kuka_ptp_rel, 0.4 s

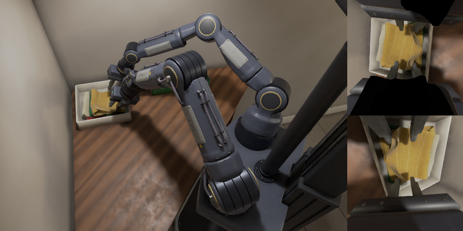R joints 1 64 20 60 -37 39 -107, 706 -59 66, 39 27 -88, 64 61 47, 28. L joints -39 62 -26 81 -35 24 4, 633 17 69, 54 9 -84, -64 -61 -47, 34. Torso joints 460. Base. Camera 99 519 889, 28 -55 -78, -87 -49 4

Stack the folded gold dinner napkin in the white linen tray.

R: PTP_REL {A1 -1.52, A2 0.79, A3 -0.69, A4 -3.07, A5 0.14, A6 5.17, A7 -0.17}
L: PTP_REL {A1 3.35, A2 -1.63, A3 4.29, A4 -0.94, A5 1.67, A6 2.13, A7 -3.47}
